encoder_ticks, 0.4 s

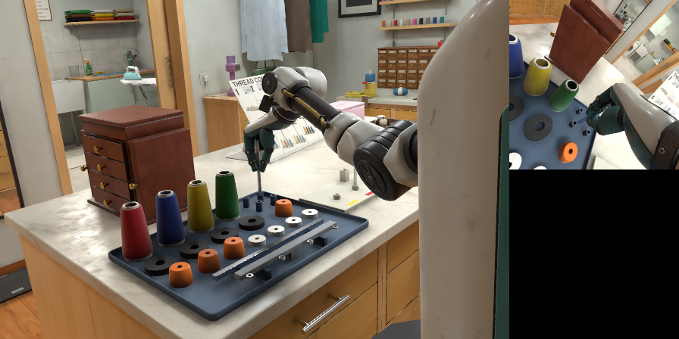R joints 54 39 58 38 -73 -14, 621 -547 117, 10 2 -99, 99 -11 10, 0, tips 15 38 124, 24 51 125, 6 51 125, -10 41 60, -22 41 54. Torso joints 339. Base. Camera 33 276 416, 56 -77 -29, -82 -57 -7
2659,2491,2708,2480,1222,1892,0,15,38,124,24,51,125,6,51,125,-10,41,60,-22,41,54,339,0,0,2048

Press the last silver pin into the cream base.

2535,2602,2815,2543,1239,2015,0,15,44,122,23,48,124,6,49,124,-10,41,60,-21,40,55,339,0,0,2048
